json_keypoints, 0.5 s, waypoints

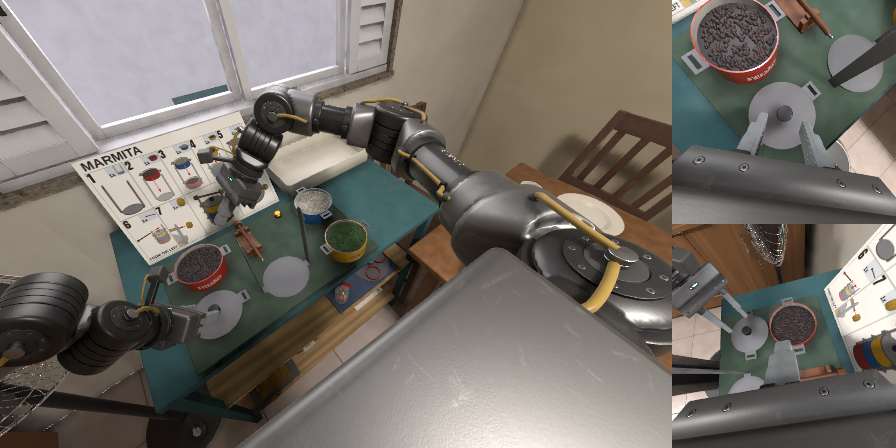R 586 -41 180, -4 68 -73, 100 6 1, 0. L 451 82 73, 33 -37 -87, -74 -67 0, 45. Base. Camera 113 -44 621, 53 -37 -76, -57 -82 0
{"right": {"points": [590.5, -122.6, 267.3, 575.9, -41.3, 179.6, 595.9, -40.1, 179.8]}, "left": {"points": [411.6, 126.5, 177.1, 427.1, 60.0, 73.1, 475.6, 103.8, 72.9]}, "base": [0.0, 0.0, 0.000]}

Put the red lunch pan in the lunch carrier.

{"right": {"points": [609.0, -134.5, 178.5, 574.1, -54.5, 90.8, 633.9, -50.6, 91.0]}, "left": {"points": [412.2, 126.6, 176.9, 427.6, 60.1, 72.9, 476.1, 103.9, 72.7]}, "base": [0.1, 0.0, 0.000]}
